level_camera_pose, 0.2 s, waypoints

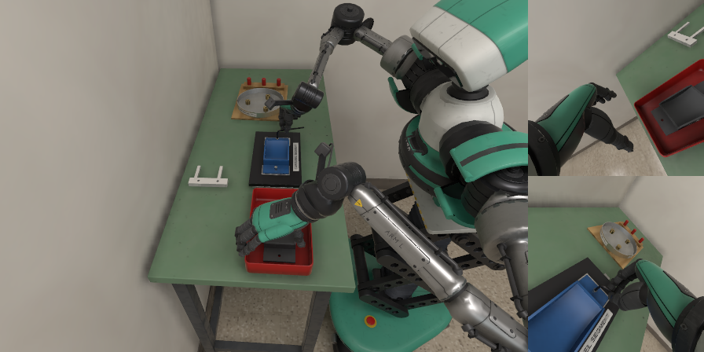R 63 620 845, -5 100 5, -24 -6 97, 0, tips 15 38 124, 24 54 125, 6 53 126, -10 43 56, -22 41 51. L 7 527 344, 0 100 0, 100 0 -8, 96, tips 15 10 124, 21 -102 125, 4 -104 125, -12 -104 121, -28 -102 104. Base. Camera 695, -1 71 71, 100 2 0
R516655461495600505476494597000t500500500i500500500m500500500r500500500l500500500 L502632336500600500600500492096t500500500i500500500m500500500r500500500l500500500 B500500500

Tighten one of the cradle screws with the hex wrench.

R516654461495600505476494597000t501516494i498493497m500492495 Lt500501500i500499500m500501500l500498500
